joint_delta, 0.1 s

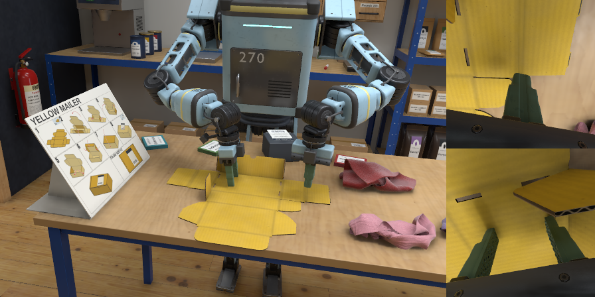R joints 67 21 -75 87 58 -80 -27, 452 -52 16, 0 15 -99, -100 3 0, 60. L joints 79 32 -81 84 68 -81 39, 512 180 58, 2 -1 -100, 23 97 0, 0. Torso joints 485. Base. Camera 1558 99 571, -91 -15 -38, -18 98 3

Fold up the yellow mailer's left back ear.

R494498497489498510494501 L506466518409515490557501 B500500500
